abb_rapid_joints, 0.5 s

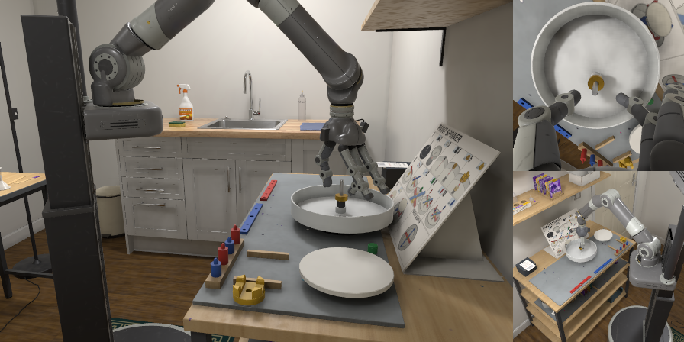R joints 30 48 -6 89 -5 50 22, 577 -352 127, 2 1 -100, 24 -97 -1, 63, tips 0 -44 176, 30 118 163, 0 42 178, -30 118 163. Torso joints 894. Base. Camera 33 -1181 416, 34 91 -25, 93 -36 -2
MoveAbsJ [30.3,47.6,-6.1,88.5,-4.9,50.4,22.5], vmax, fine, tool0;
g_MoveTo 62.7;
Set_thumb [0.0,-43.8,176.0];
Set_index [30.3,118.3,162.6];
Set_middle [0.0,42.2,178.0];
Set_ring [-30.3,118.2,162.6];
Set_torso [893.8];
Set_base [0.0,0.0,0.0];

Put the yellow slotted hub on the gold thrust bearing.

MoveAbsJ [35.8,42.1,-9.2,101.1,5.8,35.8,31.8], vmax, fine, tool0;
g_MoveTo 64.6;
Set_thumb [0.0,-44.9,176.0];
Set_index [30.3,121.3,159.5];
Set_middle [0.0,43.0,178.0];
Set_ring [-30.3,124.5,156.4];
